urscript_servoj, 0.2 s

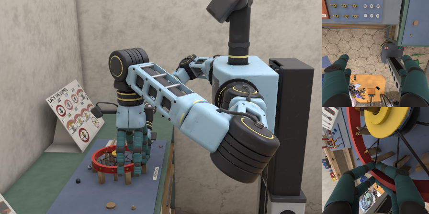R joints 81 69 -114 115 -63 31 -62, 394 -137 85, 8 70 -71, -14 -70 -70, 0, tips 19 -8 129, 19 7 129, -19 5 129, -19 -5 129. L joints 97 88 -70 127 -72 111 -47, 331 339 334, 0 0 -100, 0 -100 0, 112, tips 19 66 131, 19 -66 131, -19 -66 131, -19 66 131. Torso joints 753. Base. Camera 202 1058 683, 8 -95 -30, -100 -8 -2
servoj([1.4213, 1.2015, -1.9980, 2.0147, -1.0925, 0.5420, -1.0790]) # right
rq_move(255) # right
set_thumb([0.019, -0.008, 0.129]) # right
set_index([0.019, 0.007, 0.129]) # right
set_middle([-0.019, 0.005, 0.129]) # right
set_ring([-0.019, -0.005, 0.129]) # right
servoj([1.7012, 1.5355, -1.2201, 2.2185, -1.2619, 1.9459, -0.8280]) # left
rq_move(0) # left
set_thumb([0.019, 0.066, 0.131]) # left
set_index([0.019, -0.066, 0.131]) # left
set_middle([-0.019, -0.066, 0.131]) # left
set_ring([-0.019, 0.066, 0.131]) # left
set_torso([0.753])
set_base([0.000, 0.000, 0.0000])

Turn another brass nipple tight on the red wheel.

servoj([1.4055, 1.2060, -1.9869, 2.0061, -1.0649, 0.5393, -1.1208]) # right
rq_move(254) # right
set_thumb([0.018, 0.004, 0.123]) # right
set_index([0.019, -0.014, 0.117]) # right
set_middle([-0.019, -0.014, 0.118]) # right
set_ring([-0.019, 0.013, 0.118]) # right
servoj([1.6997, 1.5310, -1.2216, 2.2157, -1.2650, 1.9457, -0.8272]) # left
set_base([0.000, 0.000, -0.0002])
